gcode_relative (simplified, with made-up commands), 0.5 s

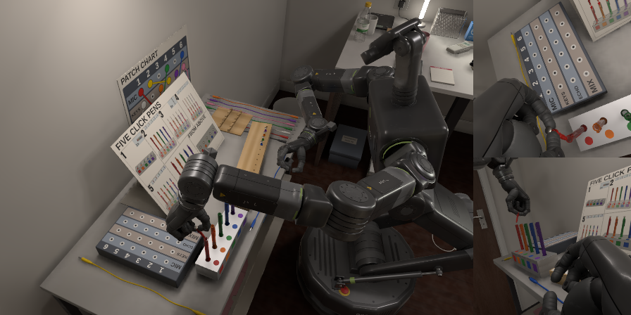R 376 112 855, 3 89 -45, 86 20 46, 4, tips 17 33 106, 18 61 108, 6 43 74, -10 40 66, -21 39 60. L 599 444 959, -39 4 -92, -92 8 39, 0, tips 18 -36 106, 19 -54 108, 7 -45 65, -10 -41 58, -22 -41 53. Base. Camera 442 915 1695, 10 -71 -70, -99 -14 0

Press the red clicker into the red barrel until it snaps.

T2 G91 G1 X-4.8 Y-0.2 Z3.0 A-3.6 B-8.1 C-17.7 S0.6
